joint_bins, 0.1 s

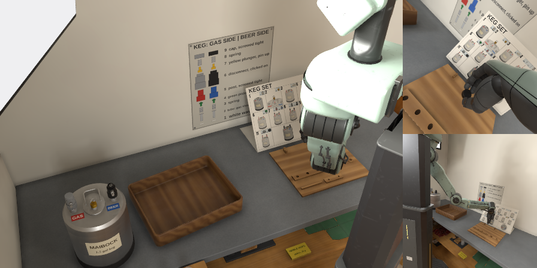R joints 75 30 60 33 -72 -67, 356 -567 869, 0 -1 -100, 97 -24 0, 21, tips 19 34 148, 31 74 150, 8 73 149, -13 50 70. Torso joints 759. Base. Camera -234 819 2115, 51 -58 -64, -76 -64 -3

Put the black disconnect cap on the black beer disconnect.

123 120 143 128 120 128 12 128 129 127 128 127 128 128 127 128 128 128 128 128 128 128 128
